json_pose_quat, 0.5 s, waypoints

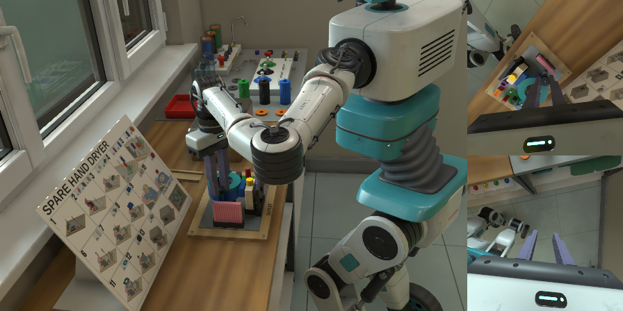R 330 -342 211, 0 0 -100, 26 -96 0, 40. L 241 436 111, -1 0 -100, 6 100 0, 22. Base. Camera -515 1074 764, 64 -59 -50, -71 -70 -8
{"right": {"position": [0.330, -0.342, 0.211], "rotation": [0.001, -0.991, -0.133, -0.002], "gripper": 0.040}, "left": {"position": [0.241, 0.436, 0.111], "rotation": [0.003, -0.031, -1.000, -0.001], "gripper": 0.022}, "base": [0.000, 0.000, 0.000]}

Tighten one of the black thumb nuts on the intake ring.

{"right": {"position": [0.330, -0.341, 0.211], "rotation": [0.000, -0.991, -0.133, 0.000]}, "left": {"position": [0.243, 0.437, 0.110], "rotation": [0.003, -0.059, -0.998, -0.001], "gripper": 0.034}}
